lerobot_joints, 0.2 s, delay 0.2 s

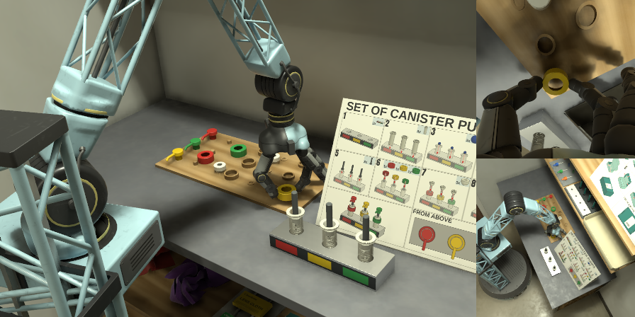R joints 36 29 8 123 -8 29 31, 522 -261 900, -1 -1 -100, 60 -80 0, 42, tips 0 -34 176, 30 112 166, 0 31 178, -30 108 171. Torso joints 503. Camera -602 -660 1637, 80 37 -48, 37 -92 -10
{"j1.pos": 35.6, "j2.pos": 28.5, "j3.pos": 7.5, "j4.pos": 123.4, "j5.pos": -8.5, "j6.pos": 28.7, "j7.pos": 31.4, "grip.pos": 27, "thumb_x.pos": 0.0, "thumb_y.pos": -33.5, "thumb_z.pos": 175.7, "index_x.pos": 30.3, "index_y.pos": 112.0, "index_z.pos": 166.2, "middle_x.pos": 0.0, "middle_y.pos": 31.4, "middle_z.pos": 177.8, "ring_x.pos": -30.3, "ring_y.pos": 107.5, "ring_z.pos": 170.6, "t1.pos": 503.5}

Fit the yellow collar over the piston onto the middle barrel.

{"j1.pos": 36.7, "j2.pos": 17.2, "j3.pos": 9.1, "j4.pos": 129.9, "j5.pos": -5.7, "j6.pos": 33.5, "j7.pos": 29.7, "grip.pos": 18, "thumb_x.pos": 0.0, "thumb_y.pos": -21.4, "thumb_z.pos": 172.8, "index_x.pos": 30.3, "index_y.pos": 100.3, "index_z.pos": 173.0, "middle_x.pos": 0.0, "middle_y.pos": 13.4, "middle_z.pos": 172.9, "ring_x.pos": -30.3, "ring_y.pos": 104.7, "ring_z.pos": 172.3, "t1.pos": 503.5}
